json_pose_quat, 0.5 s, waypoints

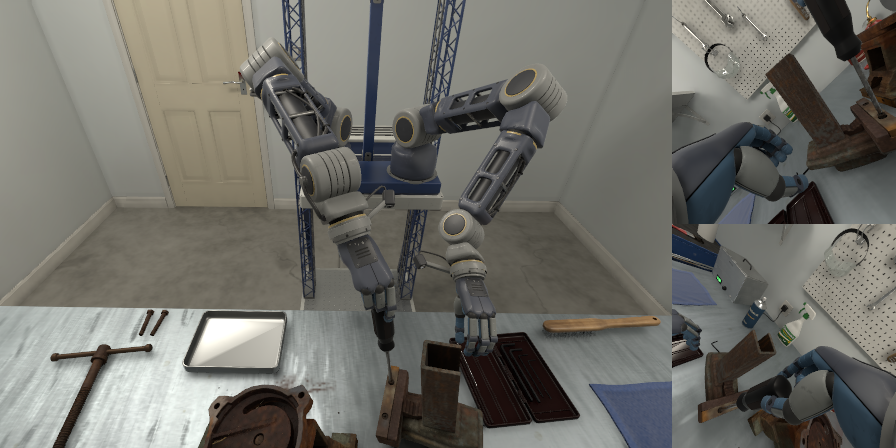R 870 -31 261, 4 20 -98, 95 31 10, 14, tips 13 21 104, 13 58 105, 5 38 53, -9 36 47. L 838 133 131, 42 -7 -90, -90 -9 -42, 30, tips 13 -18 105, 18 -61 105, 3 -60 105, -10 -61 102. Camera 1237 -98 667, -82 -1 -57, -2 100 0
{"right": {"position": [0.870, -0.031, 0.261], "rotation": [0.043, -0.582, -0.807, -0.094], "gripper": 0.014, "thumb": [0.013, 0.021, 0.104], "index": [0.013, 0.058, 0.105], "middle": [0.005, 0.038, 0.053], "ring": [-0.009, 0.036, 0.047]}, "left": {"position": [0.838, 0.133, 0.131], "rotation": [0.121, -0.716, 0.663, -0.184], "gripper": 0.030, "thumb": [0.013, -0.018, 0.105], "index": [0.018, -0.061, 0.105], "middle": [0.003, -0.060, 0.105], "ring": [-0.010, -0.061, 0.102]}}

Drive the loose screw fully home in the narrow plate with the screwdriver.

{"right": {"position": [0.870, -0.035, 0.258], "rotation": [0.070, -0.887, -0.451, -0.070], "gripper": 0.000, "thumb": [0.017, 0.054, 0.090], "index": [0.018, 0.024, 0.089]}, "left": {"thumb": [0.013, -0.018, 0.104], "middle": [0.004, -0.060, 0.105], "ring": [-0.010, -0.062, 0.102]}}
